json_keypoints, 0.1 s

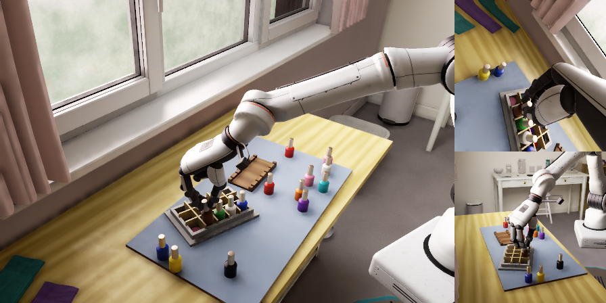R 483 503 106, 0 -10 -99, 70 71 -8, 4, tips 21 52 177, 34 78 179, 9 76 177, -14 61 79, -31 60 72. Camera -210 923 782, 69 -48 -54, -55 -83 3
{"arm": {"points": [483.8, 515.0, 225.5, 474.9, 494.2, 107.0, 491.8, 511.2, 105.2], "thumb": [21.4, 51.8, 176.6], "index": [34.2, 78.1, 178.7], "middle": [8.6, 76.4, 177.5], "ring": [-14.2, 61.0, 79.4], "little": [-31.2, 59.6, 72.2]}}

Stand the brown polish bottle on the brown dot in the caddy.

{"arm": {"points": [485.5, 505.8, 223.0, 478.1, 492.0, 103.6, 492.2, 506.1, 102.8], "thumb": [24.1, 62.0, 173.6], "index": [32.0, 69.3, 175.7], "middle": [9.0, 74.4, 177.0], "ring": [-14.3, 61.0, 79.3], "little": [-30.7, 59.6, 72.3]}}
